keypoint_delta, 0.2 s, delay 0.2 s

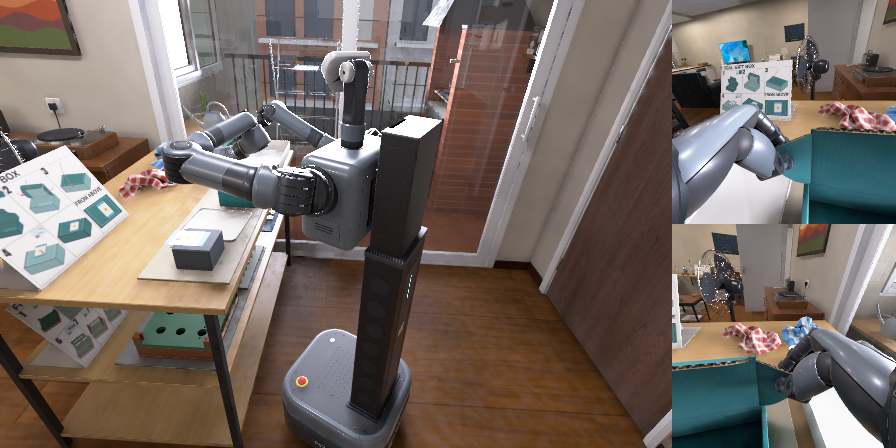R -406 496 1466, -37 83 -42, -85 -12 51, 0, tips 16 38 123, 24 52 125, 6 55 124, -13 51 123. L -418 500 1179, -37 83 41, 88 17 45, 0, tips 16 -37 123, 24 -51 125, 6 -55 124, -13 -50 122. Base. Camera 679, 2 52 85, 100 -4 0

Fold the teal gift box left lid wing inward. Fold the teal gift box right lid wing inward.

R507500492507496489506505502t502510497i499494498m500498499r500495498 L513498512499500501497505487t503491497i499507498m500503499r500505498 B500500500
